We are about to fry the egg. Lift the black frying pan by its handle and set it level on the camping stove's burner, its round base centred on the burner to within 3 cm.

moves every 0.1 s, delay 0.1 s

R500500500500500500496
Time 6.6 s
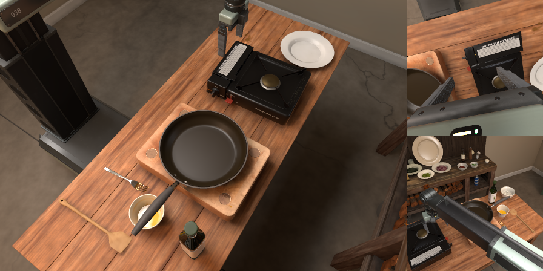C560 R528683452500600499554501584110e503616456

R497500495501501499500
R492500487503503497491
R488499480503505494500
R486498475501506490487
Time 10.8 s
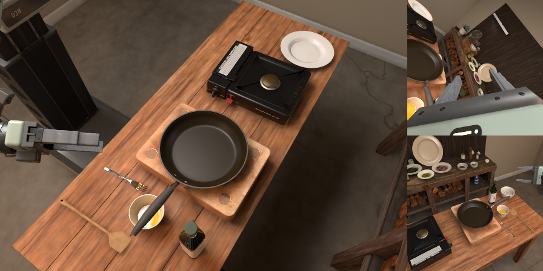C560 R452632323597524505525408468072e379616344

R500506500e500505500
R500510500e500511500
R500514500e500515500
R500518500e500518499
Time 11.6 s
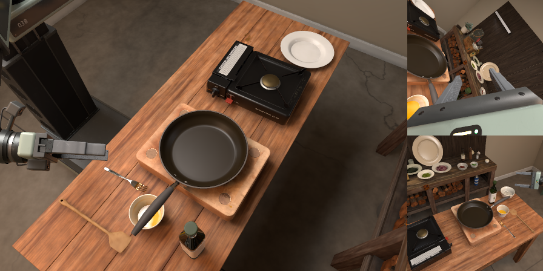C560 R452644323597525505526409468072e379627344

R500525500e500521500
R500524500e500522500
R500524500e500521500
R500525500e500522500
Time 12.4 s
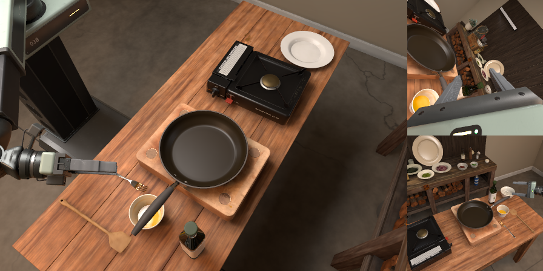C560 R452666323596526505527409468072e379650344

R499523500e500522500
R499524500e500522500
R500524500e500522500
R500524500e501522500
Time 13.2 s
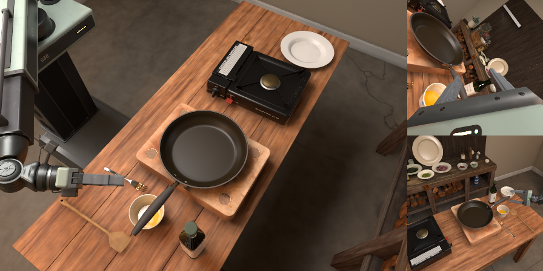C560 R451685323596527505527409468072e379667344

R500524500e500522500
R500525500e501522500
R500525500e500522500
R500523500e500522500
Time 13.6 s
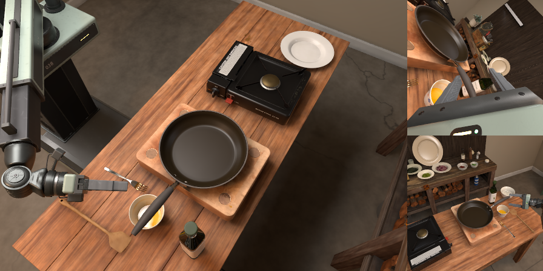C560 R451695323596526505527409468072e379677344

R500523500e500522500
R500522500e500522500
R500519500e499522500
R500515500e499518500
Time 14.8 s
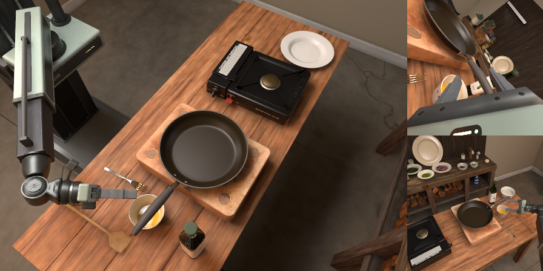C560 R456710324596526506527409468072e383693344

R546513502500500506500
R544514502500500507500
R538514502500500507500
R531514502499500506500
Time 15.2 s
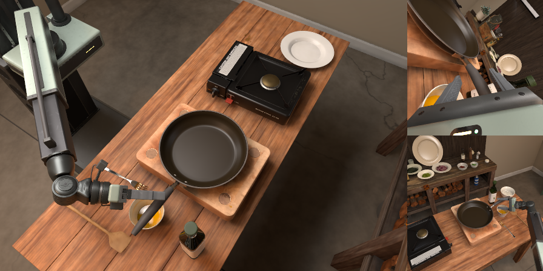C560 R475716324594534506534412468072e401693343

R523512502499500506489
R517509501500500504500
R510506500500500503500
R506505501500500502500
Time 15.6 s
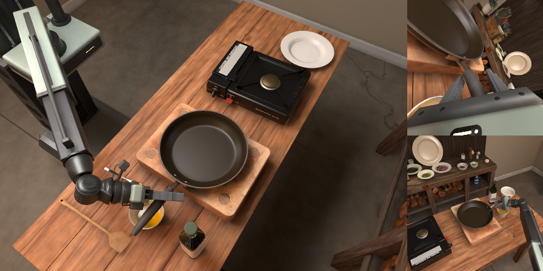C560 R486721325591542506541414469058e413693343

R503502501
hold
R500500500500500500500
R500500500500500500460
R500500500500500500460
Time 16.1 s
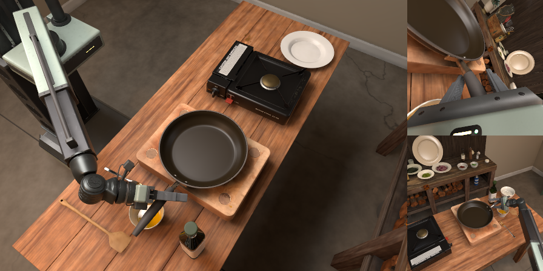C560 R488722325590544506543415469058e415693343

R500500500500500500460
hold
R501499500500500499464
R501496500
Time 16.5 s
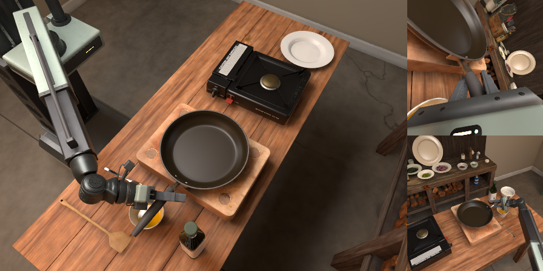C560 R488723325589545505544415471034e415693343

hold
hold
R500496500503501498500
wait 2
R501494500
R501490500e499495498
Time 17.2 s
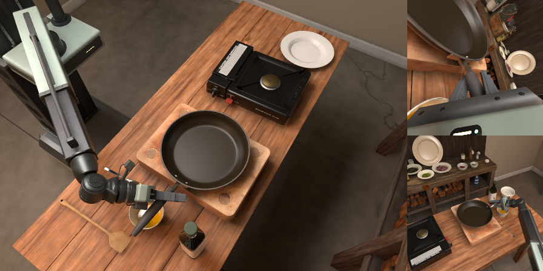C560 R488723325589545505545415472033e415693344

R501483500e499488498
R500476501e498483497
R498476503e497484494
R498482501508500496500e497492494
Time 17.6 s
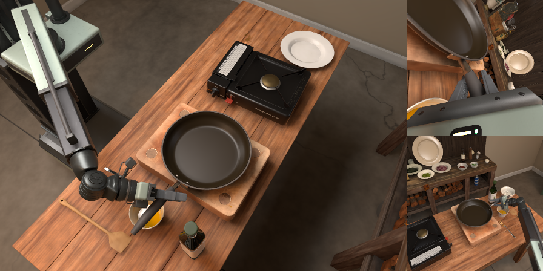C560 R488720325589546503545415474033e416689345

hold
hold
hold
R499492502507499497500
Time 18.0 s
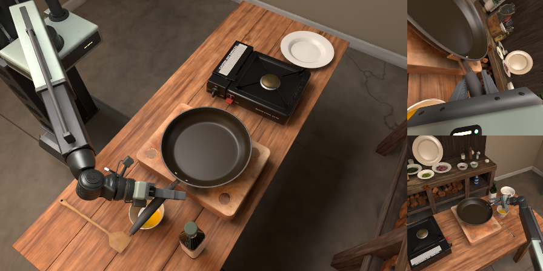C560 R488717325589545504544415472033e415687344

R499492502508499496500
R501491503507500495500
R503491505507501496500
R507490511508501496500
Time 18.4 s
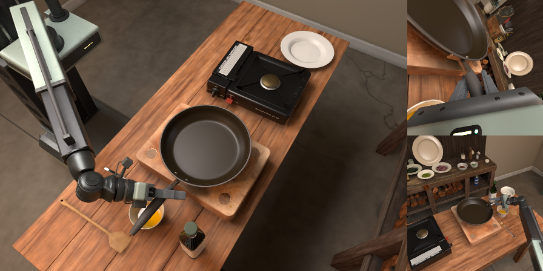C560 R488717325590544506543415470033e415687343

R510488516508500495500
R516488523508499495500
R520489528508499495500
R524490533507499495500e519496527
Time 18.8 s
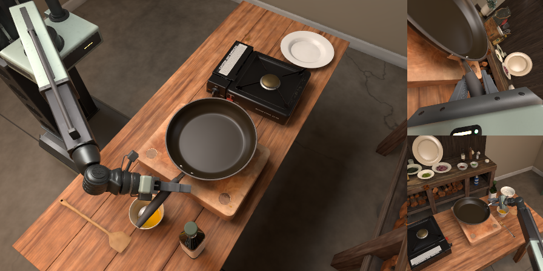C560 R493715332591542506541415466033e419687349

R527491537e522495531
R528491539e524495532
R528492539e524495531
R528491539e524496531
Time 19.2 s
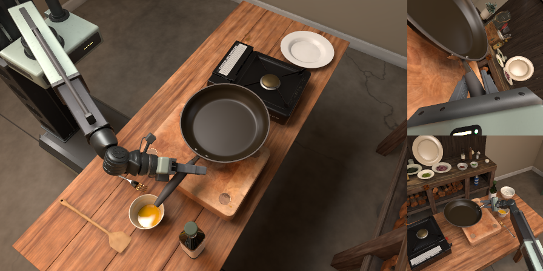C560 R505715347591540506540415465033e428687362

R528492539e524496530
R528492539e524496530
R528492539e524496530
R528491539e524496530
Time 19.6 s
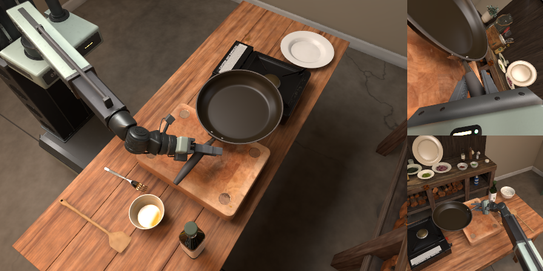C560 R518715364591540506540415465033e439687377

R528491539e524496530
R528492539e525496530
R528492539506498496500e525497529
R529492539e525496529
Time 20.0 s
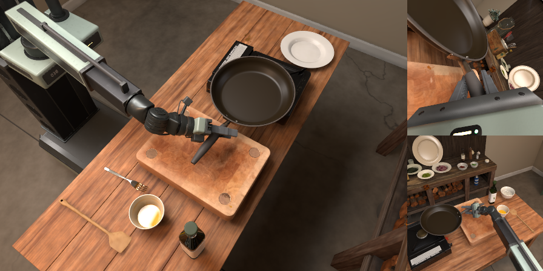C560 R531714381591540506540415465033e450687392

R529492539e526496528
R526492536e524496526
R523491532e521495523
R519492527e519495519
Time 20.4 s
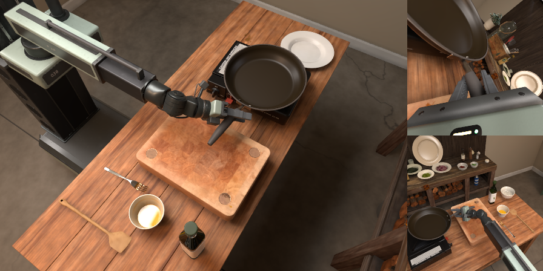C560 R544714397592540506539415465033e461687406

R517494523505498497500e516496517
R513496518503498498500e514496514
R509497514502499499500e511495512
R505498510503499499500e508496509
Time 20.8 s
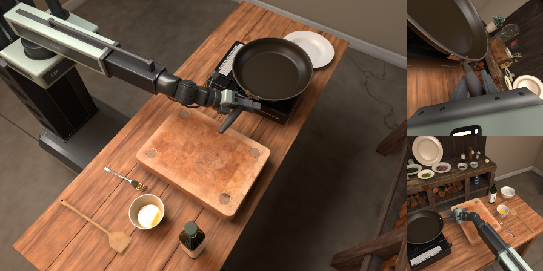C560 R552715407591541506541415467033e468687415

R503498507503498499500e506496506
R501497503503498499500e504496503
R500497501502500499500
R500496502
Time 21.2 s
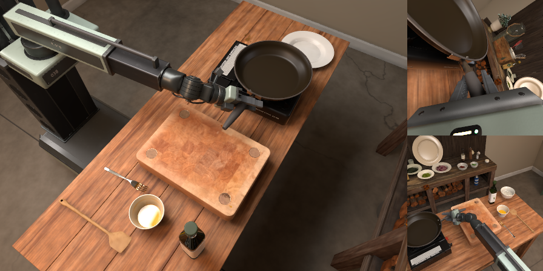C560 R554718410589545504544415472033e471687418

R499495502505499497500e501498502
R499495502e501496502
R499494501504500498500e501496503
Re501496502
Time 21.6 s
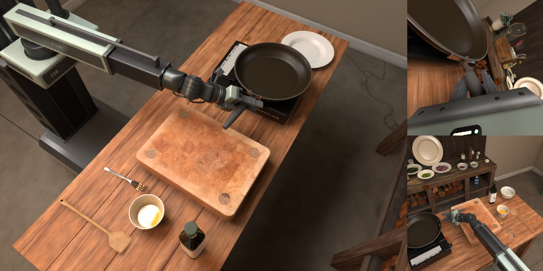C560 R555718411589546503545415474033e472687419

hold
hold
R500497501499500500535
hold
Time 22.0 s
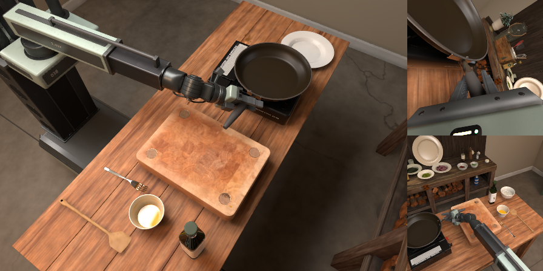C560 R555718411589546503545415475033e472687419

hold
hold
R499497500
hold
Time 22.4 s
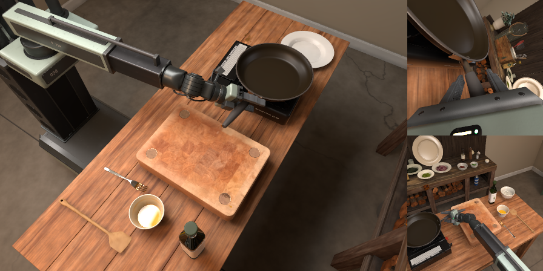C560 R555718411588547502546414476068e472687419

R499498500
R495496500501500498500
R489492500501500497503
R480488500500500495500
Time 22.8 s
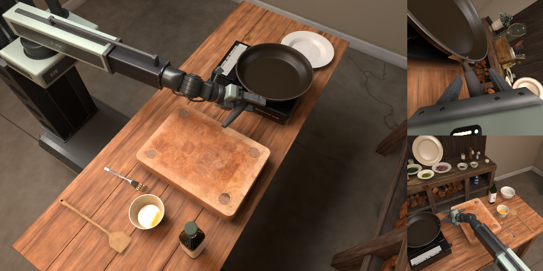C560 R553716411590544503544414474068e469687419

R473485499500500493507
R467484498500500493500
R463485499500500493512
R461486499500500494500
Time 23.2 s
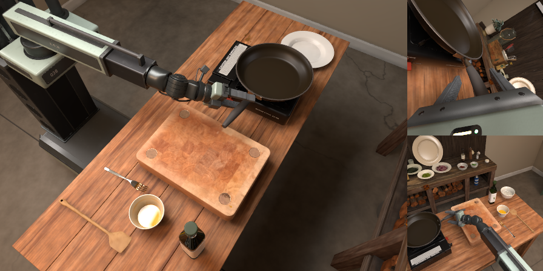C560 R542711410593537503536410474075e458687420

R461487499500500495500
R464489499501500495500
R467491499501500496500
R475494499
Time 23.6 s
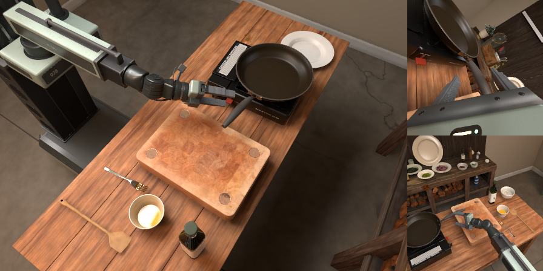C560 R525706410596528503528408474080e440687421

R484496500500500499500
R492498500
hold
R500500499500500500500
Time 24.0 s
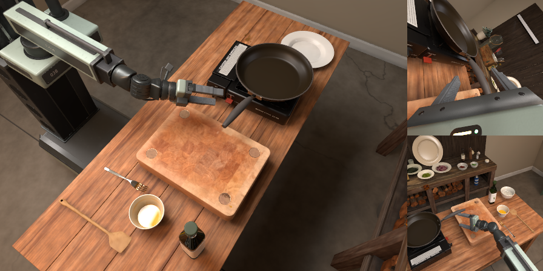C560 R517704410597526503526407473080e431687421

hold
hold
hold
hold
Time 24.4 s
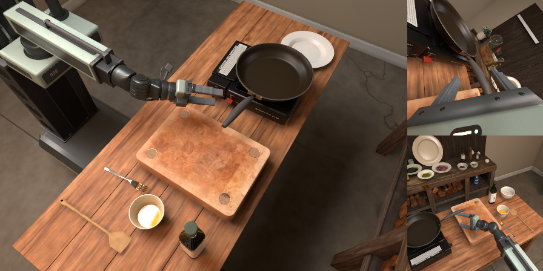C560 R517704409597526503526407473080e431687421

hold
hold
hold
hold
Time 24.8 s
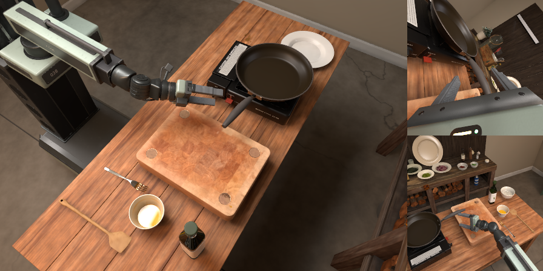C560 R517704409597526503526407473080e431687421

done
